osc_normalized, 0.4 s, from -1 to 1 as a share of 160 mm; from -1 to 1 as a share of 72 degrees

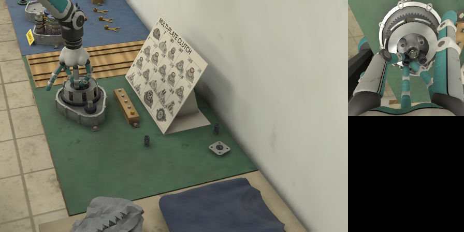R 486 340 920, 0 0 -100, 46 -89 0, 20, tips 0 -18 146, 99 -32 141, 11 15 146, -11 15 146, -100 -32 139. Base. Camera 200 -1163 1859, 34 74 -58, 92 -38 6

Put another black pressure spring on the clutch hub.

[0.000, 0.002, 0.012, 0.000, 0.000, 0.000, 0.71, 0.000, -0.005, 0.006, 0.039, -0.012, -0.036, 0.004, 0.007, 0.005, -0.003, 0.004, 0.006, -0.039, -0.012, -0.031, 0.000, 0.000, 0.000]
